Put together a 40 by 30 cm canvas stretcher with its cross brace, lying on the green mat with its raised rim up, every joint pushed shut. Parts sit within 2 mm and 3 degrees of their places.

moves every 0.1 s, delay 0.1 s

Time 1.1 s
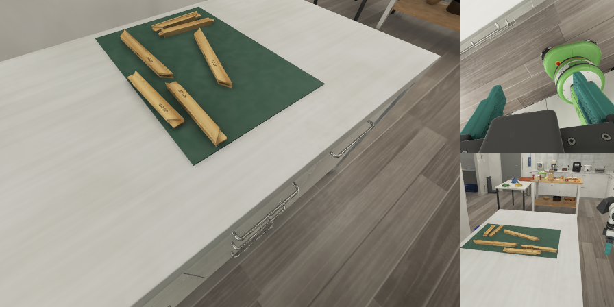C556 R481545223500600500594500535094e511498146

hold
B502499502
B508497508
B517494515
R500500501 B525491522
B531488529
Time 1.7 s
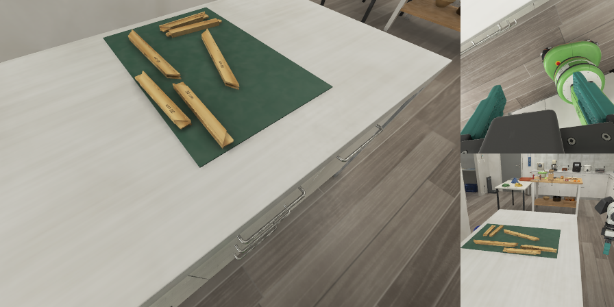C556 R481545223500600500594500535094e511499146

B536486534
B540486538
B543485540
B543484540
B542485539
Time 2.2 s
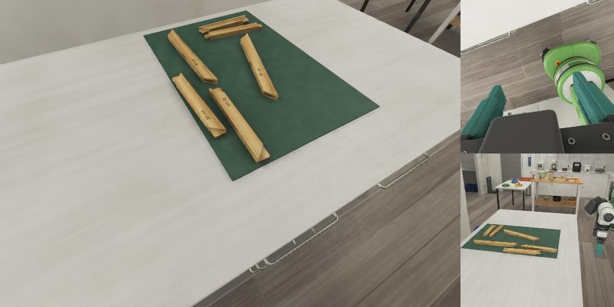C556 R481545223500600500594500534094e511498145

B539486536
B534488531
B527490526
B520492519
B512495511
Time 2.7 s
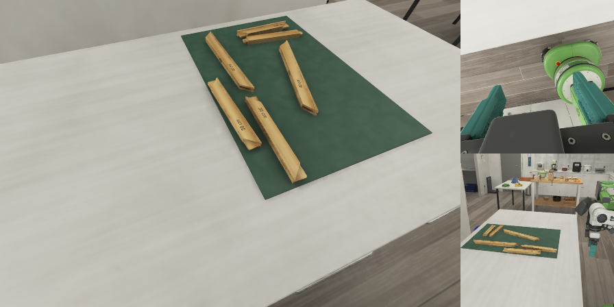C556 R481545223500600500594500534094e511498146

B505497504
B501496501
B500492500
B501488499
B501483499
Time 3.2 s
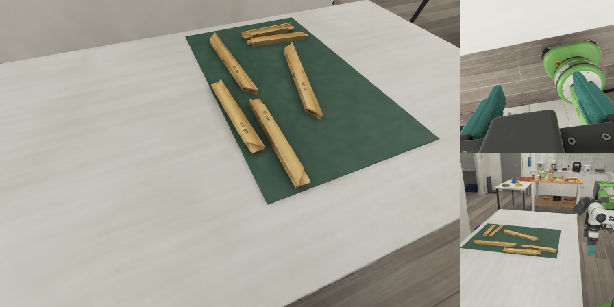C556 R481545223500600500594500534094e511498146

B501478500
B501474500
B502469500
B503465500
B503460500
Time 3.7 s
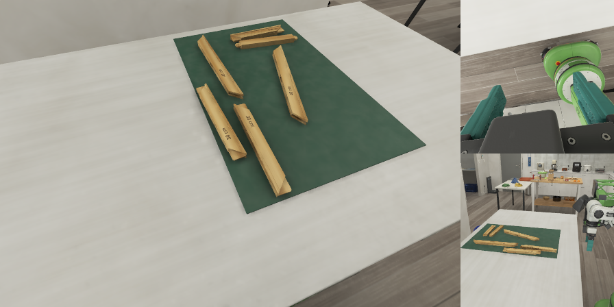C556 R481545223500600500594500534094e510498146

B503456500
B503453500
B504449500
B504445500
B504442500
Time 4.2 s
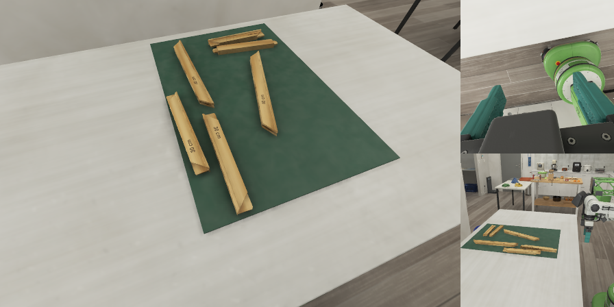C556 R481545223500600500594500534094e509498145

B505440501
B505437501
B505434500
B505432500
B505430500
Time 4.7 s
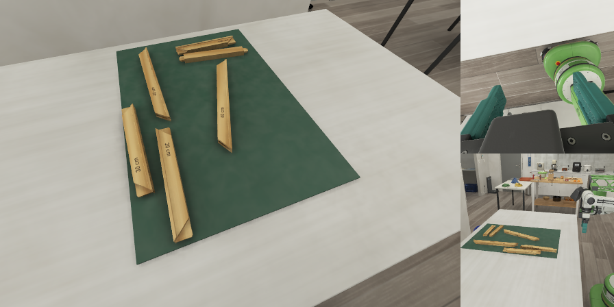C556 R481545223500600500594500534094e508499145

B505429500
B505428500
B506427500
B506426501
B506426501
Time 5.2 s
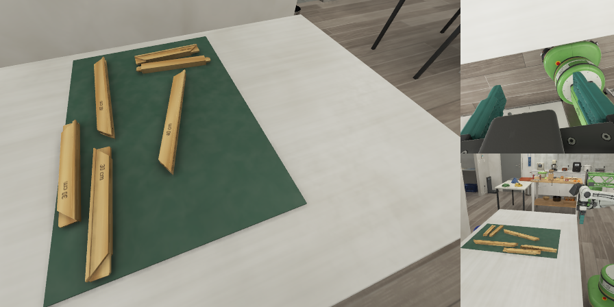C556 R481545223500600500594500534094e508498145

B505426500
B505426500
B506427500
B506428500
B505429500
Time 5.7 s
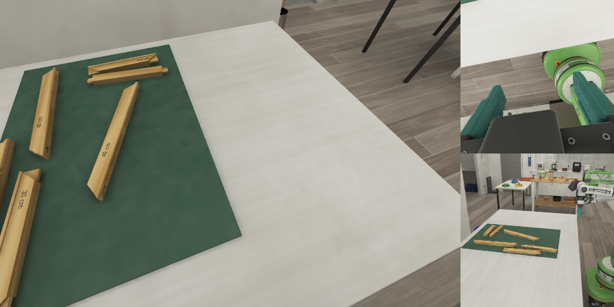C556 R481545223500600500594500535094e508498145

B505430500
B505432500
B505435501
B505438501
B504440500
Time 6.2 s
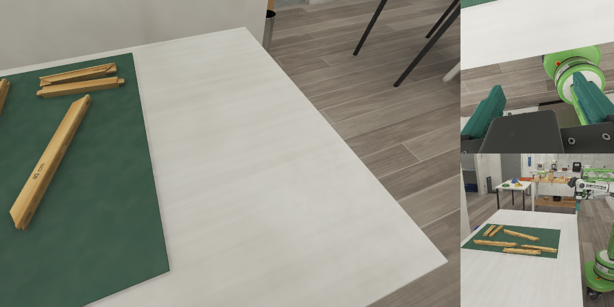C556 R481545223500600500594500535094e508498145

B504442500
B504446500
B504450500
B504453500
B503457500
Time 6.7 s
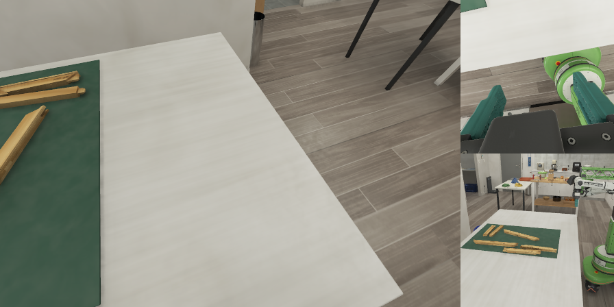C556 R481545223500600500594500534094e509498145

B503461500
B503465500
B502469500
B502474500
B502479500
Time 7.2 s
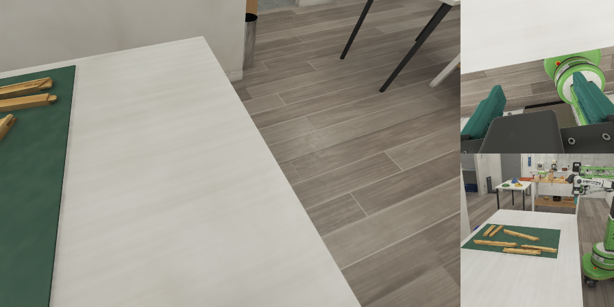C556 R481545223500600500594500535094e510498146

B501483500
B501488500
B500493500
B500497501
B500497504
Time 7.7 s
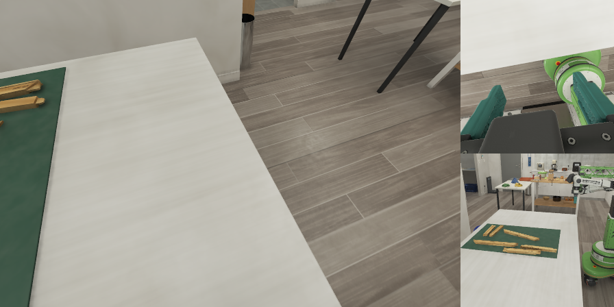C556 R481545223500600500594500534094e511498146

B500494510
B500489516
B500485523
B501482530
B501478536
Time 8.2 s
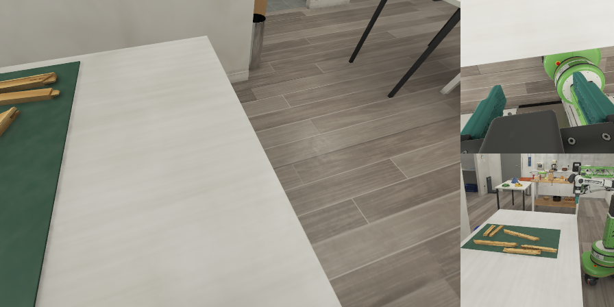C556 R481545223500600500594500535094e510498147

B501473542
B501469548
B502466554
B502463559
B502460563
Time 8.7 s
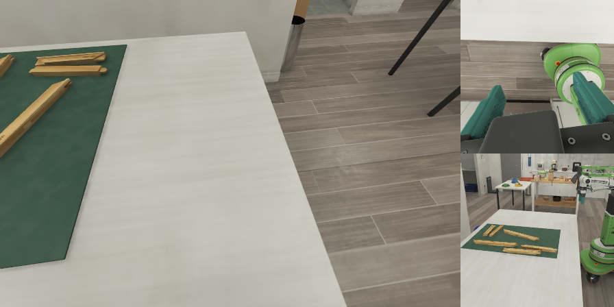C556 R481545223500600500594500534094e510498147

B503457567
B503454571
B503452575
B503450578
B504449580
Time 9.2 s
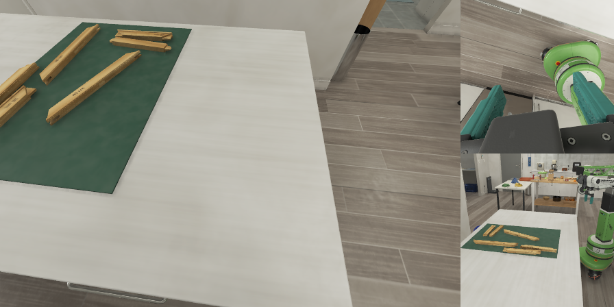C556 R481545223500600500594500535094e509499148

B504448582
B504447584
B504446584
B504446584
B504447584
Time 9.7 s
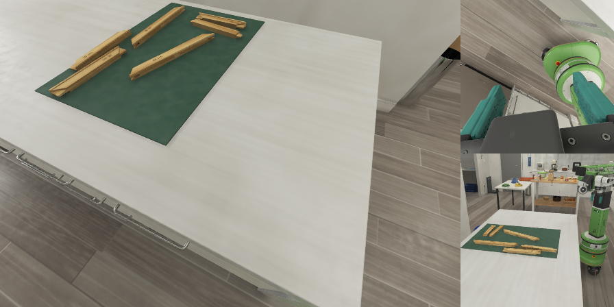C556 R481545223500600500594500534094e509499148

B504447583
B504448582
B503449580
B503451577
B503453574
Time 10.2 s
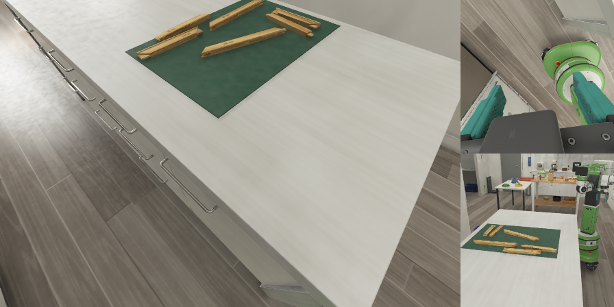C556 R481545223500600500594500534094e509499148

B503455571
B503457567
B502460562
B502464557
B502467552
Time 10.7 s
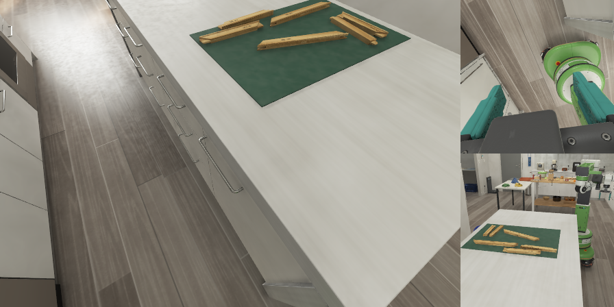C556 R481545223500600500594500534094e509499147

B501470547
B501474541
B501478534
B501482528
B500486522
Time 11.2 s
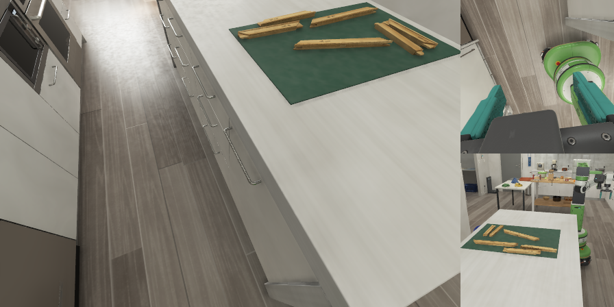C556 R481545223500600500594500534094e510498147

B500490515
B500494508
B500497503
B500494500
B501487499
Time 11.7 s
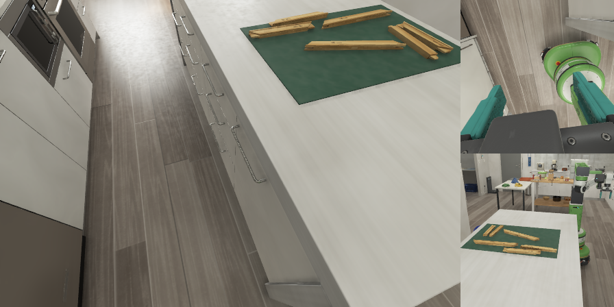C556 R481545223500600500594500534094e511498146

B502480500
B502474500
B502467499
B502459500
B503453500
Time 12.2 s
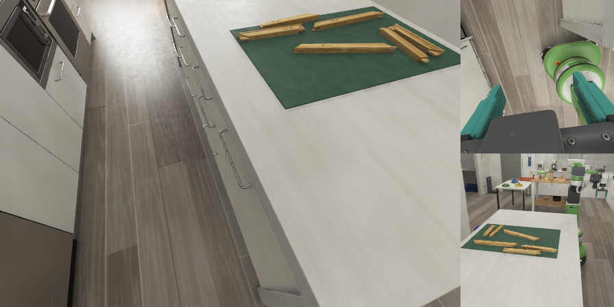C556 R481545223500600500594500534094e509498146

B503448500
B503444500
B504439500
B504435500
B504433499
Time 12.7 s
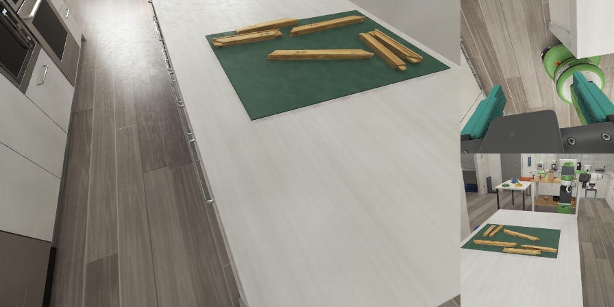C556 R481545223500600500594500534094e508498145

B504431499
B505430500
B505430500
B504430500
B504431500
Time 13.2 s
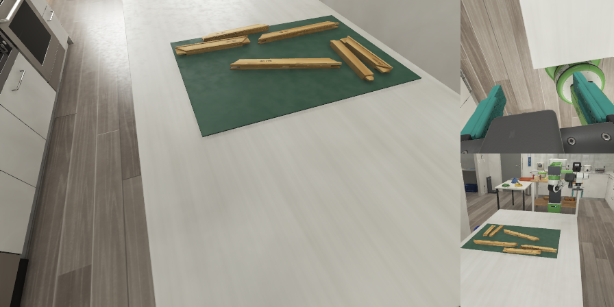C556 R481545223500600500594500534094e508498145

B504433500
B504437500
B504440500
B503444500
B503449500
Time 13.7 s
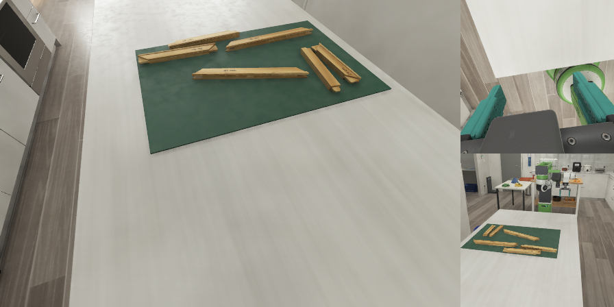C556 R481545223500600500594500534094e509498145

B503455500
B503461500
B502467500
B501474500
B501481500
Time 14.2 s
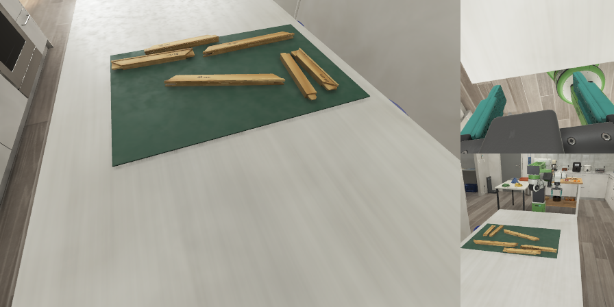C556 R481545223500600500594500535094e510498146

B501488500
hold
hold
hold
Re497506500
